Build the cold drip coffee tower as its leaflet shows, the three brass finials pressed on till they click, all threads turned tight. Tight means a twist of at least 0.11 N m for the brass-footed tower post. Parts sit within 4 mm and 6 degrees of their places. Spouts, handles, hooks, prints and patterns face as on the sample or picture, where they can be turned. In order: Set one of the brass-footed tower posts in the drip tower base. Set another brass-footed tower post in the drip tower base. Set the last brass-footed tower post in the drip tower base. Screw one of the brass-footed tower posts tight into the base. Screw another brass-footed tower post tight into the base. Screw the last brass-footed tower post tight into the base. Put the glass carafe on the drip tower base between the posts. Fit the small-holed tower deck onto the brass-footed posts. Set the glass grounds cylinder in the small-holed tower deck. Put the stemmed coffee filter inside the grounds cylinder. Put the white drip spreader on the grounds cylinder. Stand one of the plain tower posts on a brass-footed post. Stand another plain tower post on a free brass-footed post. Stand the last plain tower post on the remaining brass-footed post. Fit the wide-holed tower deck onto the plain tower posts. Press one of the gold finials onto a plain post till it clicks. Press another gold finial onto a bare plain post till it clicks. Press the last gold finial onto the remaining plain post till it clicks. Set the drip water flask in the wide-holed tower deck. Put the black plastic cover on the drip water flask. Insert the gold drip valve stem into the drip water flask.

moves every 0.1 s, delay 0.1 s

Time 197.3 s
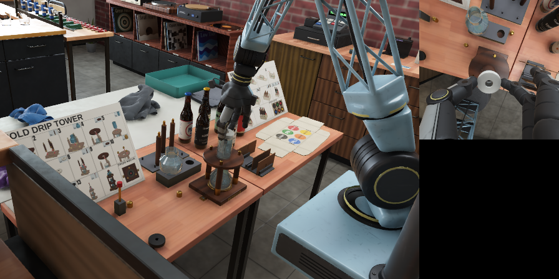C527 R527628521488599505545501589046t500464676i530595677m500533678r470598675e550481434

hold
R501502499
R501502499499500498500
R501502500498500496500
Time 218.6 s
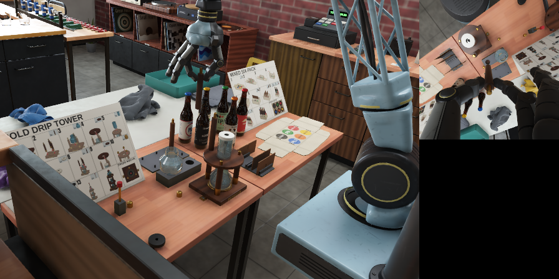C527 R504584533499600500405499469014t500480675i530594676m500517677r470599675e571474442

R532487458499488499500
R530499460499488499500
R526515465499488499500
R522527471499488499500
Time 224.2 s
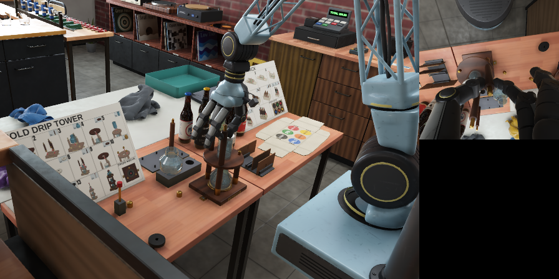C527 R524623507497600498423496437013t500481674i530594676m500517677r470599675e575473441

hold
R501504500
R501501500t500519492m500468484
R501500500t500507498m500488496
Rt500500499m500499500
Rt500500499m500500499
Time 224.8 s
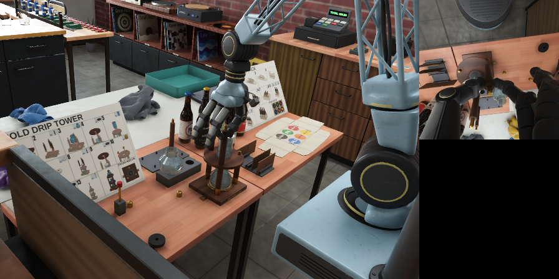C527 R525623507497600498423496437015t500480675i530594676m500518678r470599675e575473441

Rt500499499m500500499
R500501500
Rt500497500m500501500
Rt500494501i500510495m500506500r500508495
Rt500492502i500517491m500507501r500514491
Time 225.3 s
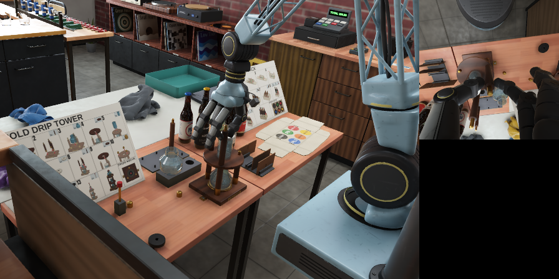C527 R525623507497600498423497436024t500476674i530599674m500523677r470603673e575473441

Rt500495502i500517491r500519487
Rt500498501i500516489m500502501r500515489
Ri500514489r500511491
Ri500511491r500507494
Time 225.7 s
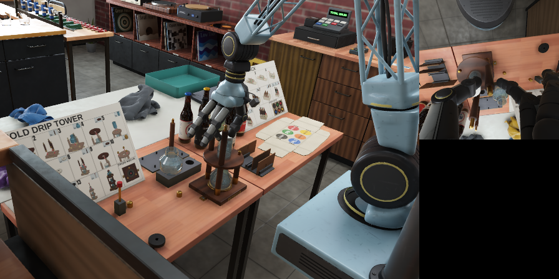C527 R525623507497600498423497436031t500472676i530617663m500526678r470620661e575473441

hold
Ri500504497
R500499500
R500490500r500501499
R499480501500501500500
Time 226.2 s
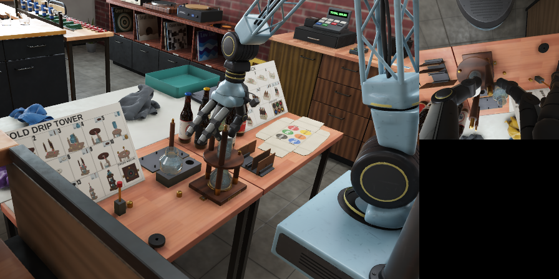C527 R525623507498600498423497436031t500472676i530625656m500526678r470624658e576473441

R497471506500502500500
R493467513500503499500
R486471525500504499500e493502501
R480479534500504499500t500498500m500501500
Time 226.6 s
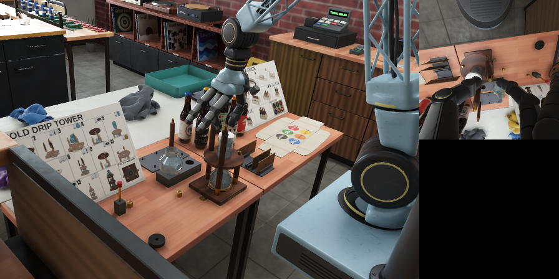C527 R522609512498600498421497439031t500472676i530625657m500526678r470624657e578472439

R474490543500503499500m500502500
R472498548501503500500t500498500
R471506549501504500500
R471512549501504500500t500499500
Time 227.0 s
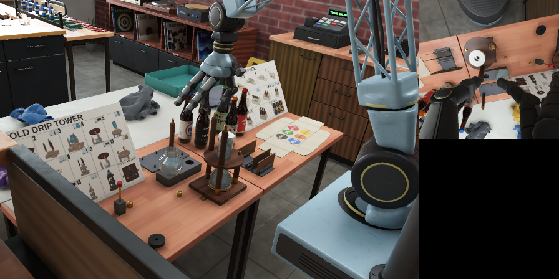C527 R510607530499600498418498443034t500470676i530625657m500528678r470625657e565478449

R471517548501503500500
R473520548501503500500e463529534
R473523546501503500500
R473525545501504500500
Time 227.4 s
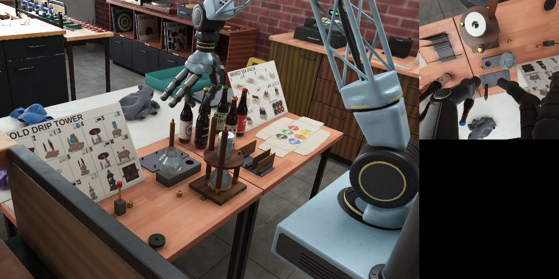C527 R499614547500600498415499447035t500470676i530625657m500528678r470625657e549490463

R474527545501504500500
R475528544501503501500
R475530543501503501500
R475531542501504500500e476544532
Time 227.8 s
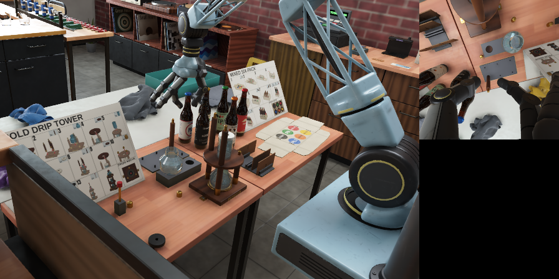C527 R488625565500600498413499451035t500470676i530625657m500528678r470625657e538506478

R477531540501504500500e477545529
R479531535502503500500
R485527526502503501500
R491522516501503501500
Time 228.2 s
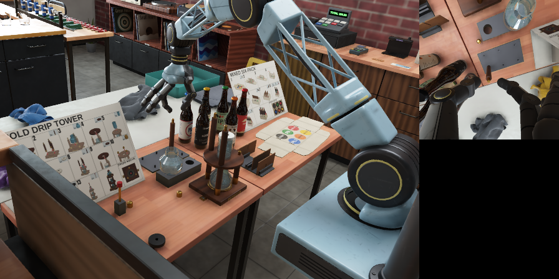C527 R478637580501600499410501456035t500470676i530625657m500528678r470625657e529524489

R496512506501502501500
hold
R500499500
hold
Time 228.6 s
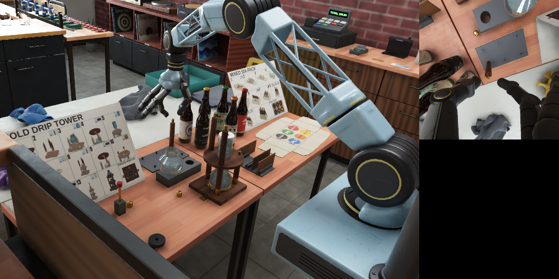C527 R476642583501600500409500458035t500470676i530625657m500528678r470625657e528527490

R500502501
R500506500
R500511500
R500517501
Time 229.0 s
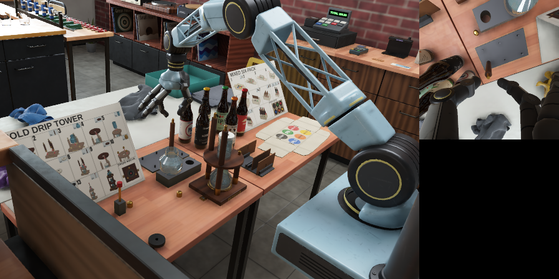C527 R476643583500600500409500458035t500470676i530625657m500528678r470625657e528528491

R501520501
R501522501
R501521501t500502500m500497500
R500518500t500505500m500494500
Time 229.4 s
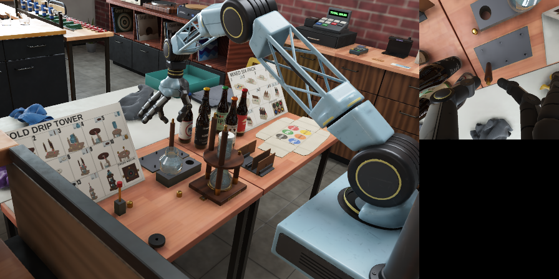C527 R476652583500600500409500458035t500470676i530625657m500528678r470625657e527532493

R500515500
R500508500t500505500m500494500
R500503500t500505500m500494500
Rt500505500m500494500
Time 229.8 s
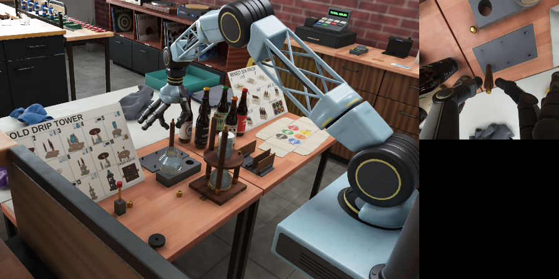C527 R477657583500600500409500458023t500475676i530625657m500521679r470625657e526534494

Rt500505500m500494499
Rt500501500m500498499
Rt500506497i500497503m500488495r500497503
Rt500513495i500493506m500477490r500494505
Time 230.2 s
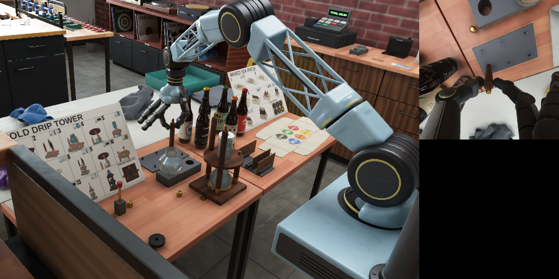C527 R476657583500600500409500458018t500478676i530625657m500518679r470624657e526534494

Rt500518492i500493506m500471486r500493506
Ri500492506r500492506
R500499500t500518493i500492506r500492506
R500496500i500492506r500492506
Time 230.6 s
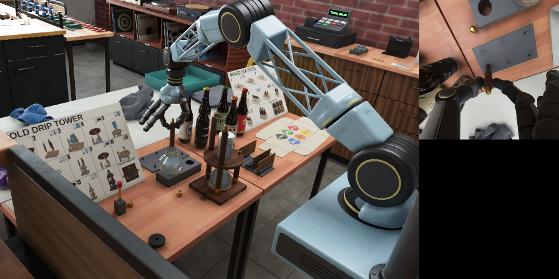C527 R476657583500600500409500458014t500479675i530616664m500516678r470616664e526534494

R500491500i500492505r500492505
R500485500i500492505r500492505
R500482500i500492505r500492505
R500487500i500492505r500492505
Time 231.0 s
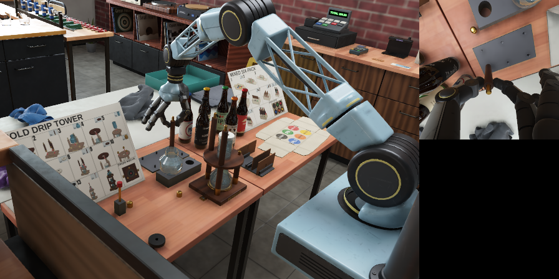C527 R476652583500600500409500458014t500479675i530605671m500516678r470605671e527531493

Ri500493504r500492504
hold
Rr500495502
R501499499500501500500
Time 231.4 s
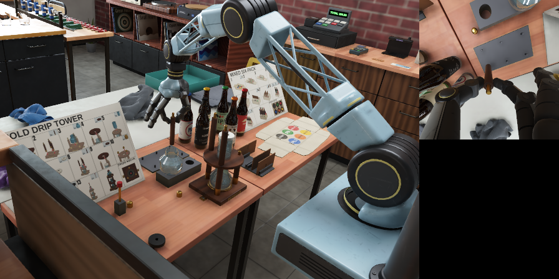C527 R476650583500600500409500458014t500479675i530599675m500516678r470597675e528530493

R504494496500505500500i500498501r500497501e498495493
R509487492500510500500
R517479484500515500500
R524475477500518500500
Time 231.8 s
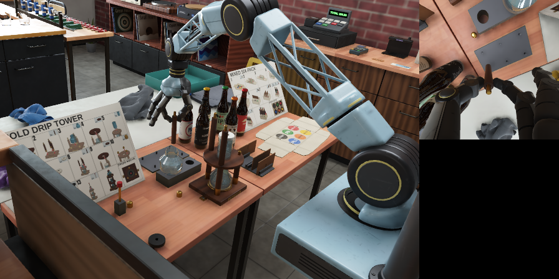C527 R480646580500600500405500470014t500479675i530598676m500516678r470594676e528525488

R530472473500519500500
R532470470500519500500
R533469470499518500500e514461467
R533469469499518500500
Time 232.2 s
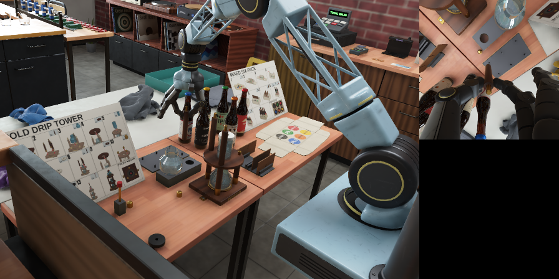C527 R493634569499600501400499496014t500479675i530597676m500516678r470594676e534508476

R533469469499519499500
R533469469499519499500
R534469470500519499500
R533469469500519500500
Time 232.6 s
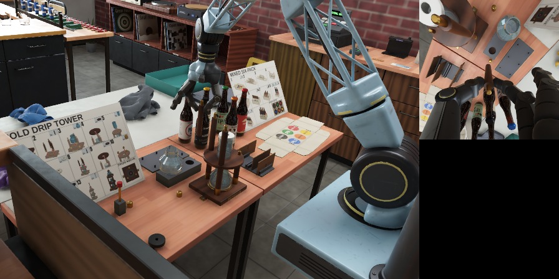C527 R507621556499600501403499524014t500479675i530597676m500516678r470594676e543494462

R533469469499518500500e523472465
R533469469499518499500
R533470469499519499500
R534470469499519499500
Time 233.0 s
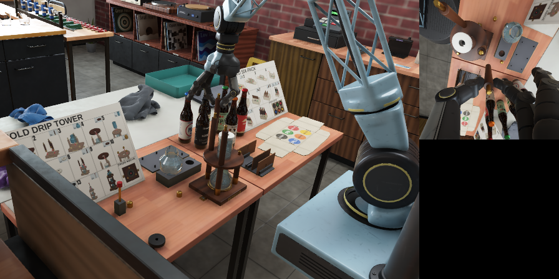C527 R521609544499600501413498548014t500479675i530597676m500516678r470594676e555482448

R535471469499519499500
R534475469499519499500
R530481472500519499500
R526488476500518499500
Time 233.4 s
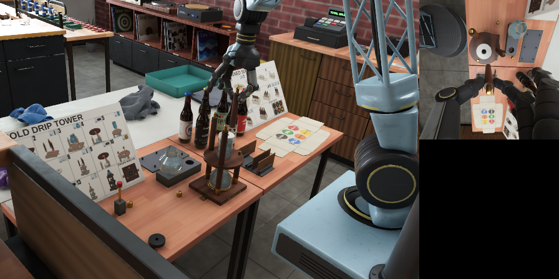C527 R537598531499600502431498573014t500479675i530597676m500516678r470594676e572473437

R518500483500518499500
R512512489499517499500
R506525495499511499500
R501533499e476508508
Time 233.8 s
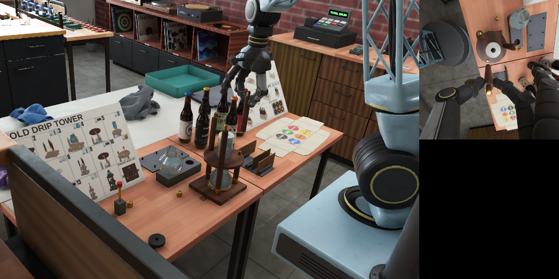C527 R541603527500600502446499584014t500479675i530597676m500516678r470594676e576472434

R500532500e476508509
R500525501e482506508
R501513501e492503505
R500504500e498501501
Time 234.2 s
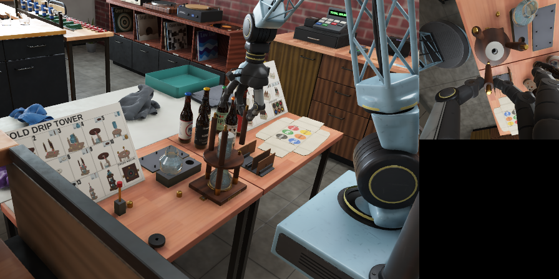C527 R541613527501600501447499585014t500479675i530597676m500516678r470594676e568475437

Re501500499
hold
R500501500
R499505500
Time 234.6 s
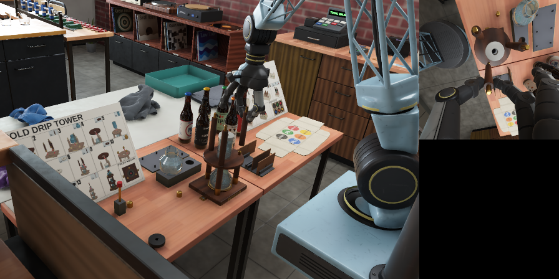C527 R541614527500600501447499585014t500479675i530597676m500516678r470594676e568475437

R499509500501500501500
R499512500
R500511499
R500510499
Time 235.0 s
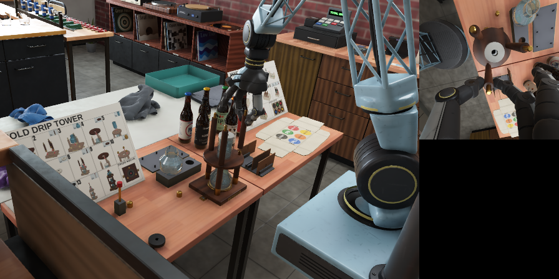C527 R541618527500600502447498585014t500479675i530597676m500516678r470594676e566476439

R500508500500501500500
R500505500500507500500
R500502500500513500500
R500501500500516500500
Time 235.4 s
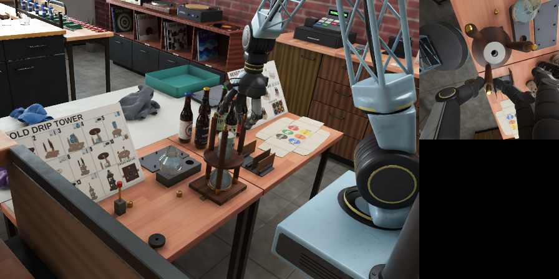C527 R541620526500600502455498589014t500479675i530597676m500516678r470594676e563477439

R500502500500516500500
R501502500500516500500e490503498
R500502500500516500500
R500503500500516500500
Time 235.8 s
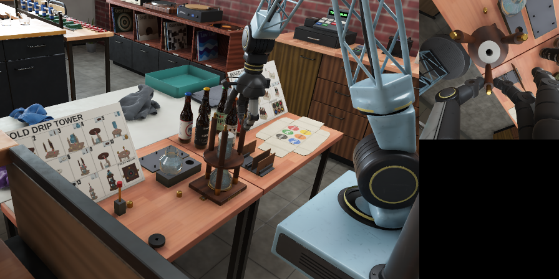C527 R541621526501600502479498598014t500479675i530597676m500516678r470594676e560477438

R500503500500516500500
R500503500500516500500
R500504499500516500500
R500504499500516500500
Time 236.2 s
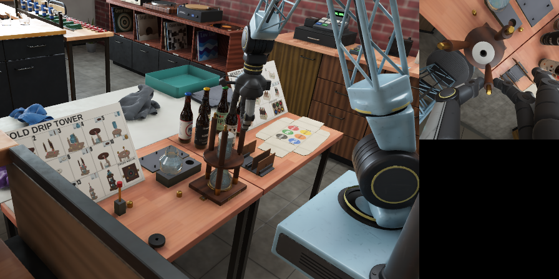C527 R541621526501600502499498600014t500479675i530597676m500516678r470594676e557479437

R501504499500515500500
R500504500500510500500
hold
hold
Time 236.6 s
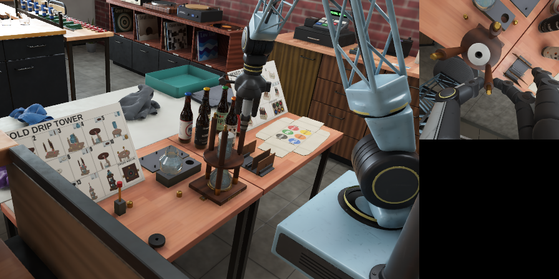C527 R541621526501600502514498599014t500479675i530597676m500516677r470594676e555479436

hold
R500504499500507500500t500525488m500462479r500501500e491504499
R500505499500515500500t500527487m500460477e487506497
R500505499500519500500e485507497
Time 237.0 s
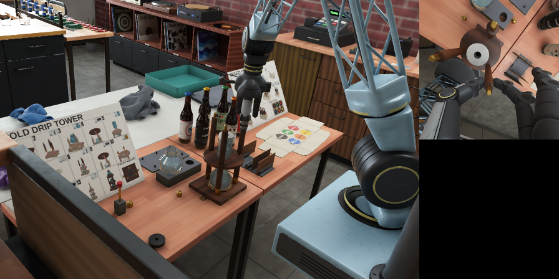C527 R541622526501600502524498597013t500480674i530597676m500516677r470595676e553480435

R501506500500520500500m500459477e486507498
R500506500500520500500e486508498
R500506499499519500500e486508498
R500506499499519500500
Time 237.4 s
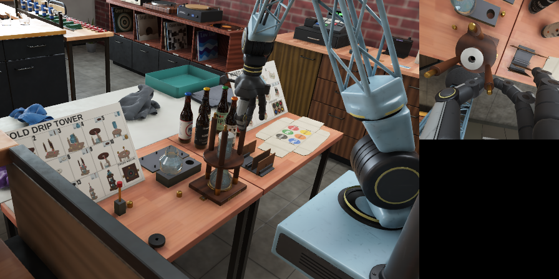C527 R541622526502600502550498587013t500480674i530597676m500516677r470595676e548483434

R500507499500516500500
R500507499500497500500
R500507499499475500500
R500508500499463500500
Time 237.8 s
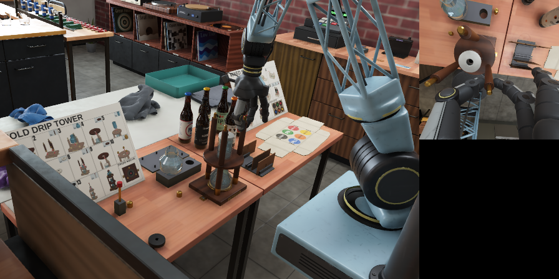C527 R541623526502600502547498588013t500480674i530597676m500516677r470595676e548483434

R500507500500460500500
R499507499500460500500
R500507499500460500500e514495511
R500507500500460500500
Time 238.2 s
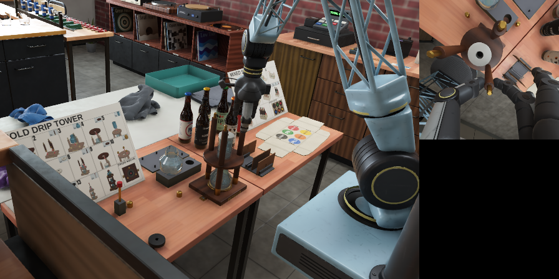C527 R541624527500600503494497600013t500480674i530597676m500516677r470595676e556479438

R500507499499462499500
R500506499499475499500
hold
hold
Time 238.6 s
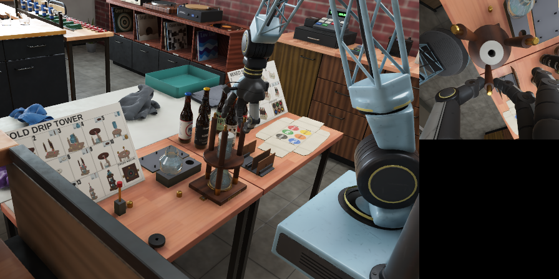C527 R541624527500600502460498591013t500480674i530597676m500516677r470595676e560478441

hold
R500503499
R500501499t500520492m500467484
R501501499t500507498m500488496
R501501499t500500499m500499500
Rt500500499m500501500
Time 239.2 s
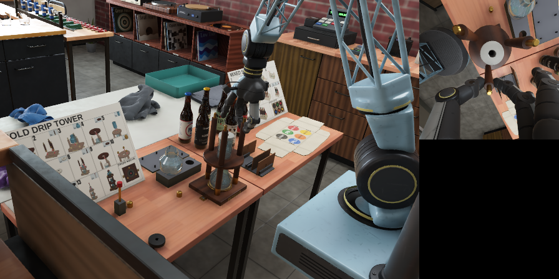C527 R541624526500600502460498591015t500479675i530597676m500517678r470595676e561478441

Rt500500499
Rt500499500
Rt500497500m500501499
Rt500493500i500509495m500507499r500510495
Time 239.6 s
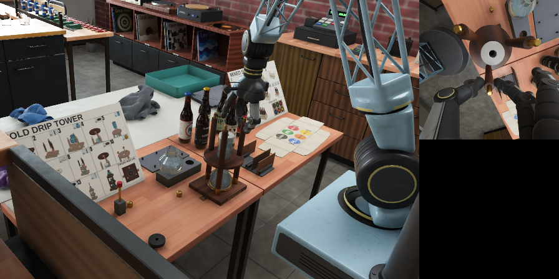C527 R541624526500600502459498591019t500477674i530597676m500519678r470595676e560478441

Rt500492501i500516491m500508500r500517491
Rt500495501i500516490r500517490
Rt500498501i500513491m500502500r500516489
Rt500501501r500513490
